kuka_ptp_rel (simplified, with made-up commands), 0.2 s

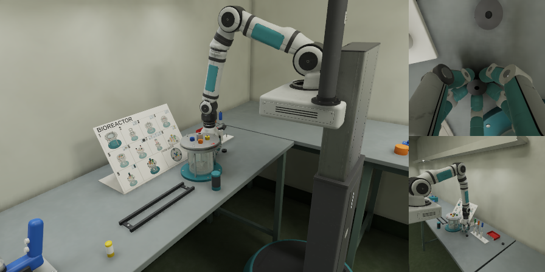R joints -9 59 109 -1 13 -102, 507 66 18, 0 -1 -100, -38 93 -1, 24, tips 0 -19 147, 18 -6 147, 12 16 148, -12 17 147, -20 -6 147. Torso joints 859. Base. Camera -311 1147 673, 57 -73 -38, -79 -61 -4

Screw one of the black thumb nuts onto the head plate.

GRIP(9.3)
SET_thumb({thumb_x 0.0, thumb_y 4.9, thumb_z -0.8})
SET_index({index_x -2.0, index_y 0.9, index_z -2.0})
SET_middle({middle_x -3.8, middle_y -4.9, middle_z -1.7})
SET_ring({ring_x 1.1, ring_y -2.2, ring_z -1.4})
SET_little({little_x 1.5, little_y 0.4, little_z -1.9})
